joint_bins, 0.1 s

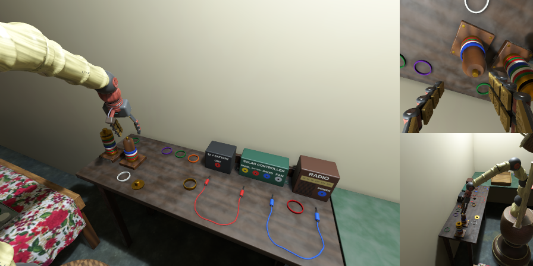R joints -44 1 26 92 1 40 -3, 479 439 191, 24 26 -94, -72 69 0, 76. Torso joints 62. Camera 197 -313 630, 60 60 -53, 70 -71 -1

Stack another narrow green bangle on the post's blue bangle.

137 132 127 123 137 131 106 146 128
